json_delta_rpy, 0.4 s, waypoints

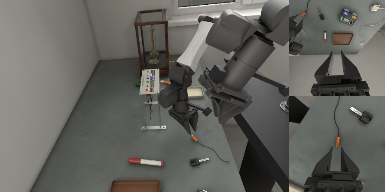R 369 9 819, -9 16 -98, 89 46 0, 26. L 367 230 1090, 50 0 -87, 0 100 -1, 25. Camera 554 592 1445, -1 -81 -58, -99 9 -11

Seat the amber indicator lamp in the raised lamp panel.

{"right": {"position": {"x": 0.1, "y": 0.2, "z": -1.6}, "rotation": {"roll": 0.4, "pitch": 0.3, "yaw": -0.3}, "grip": 0.34}, "left": {"position": {"x": -0.1, "y": 0.2, "z": 0.3}, "rotation": {"roll": 0.0, "pitch": -0.1, "yaw": 0.0}}}
